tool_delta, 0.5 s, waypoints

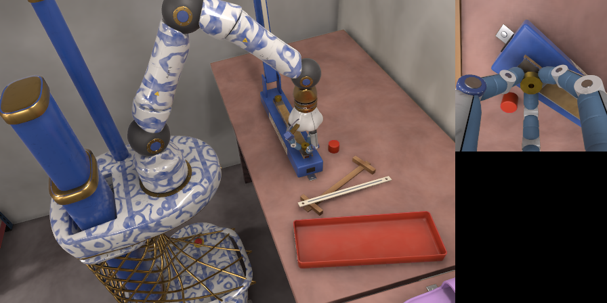R 112 796 779, 0 100 0, -40 0 92, 19, tips 0 -18 147, 16 9 146, -15 9 146. Camera 1662, -10 71 70, 99 15 0

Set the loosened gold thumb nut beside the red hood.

R500500489500500487485t500508497i491495496m509495496
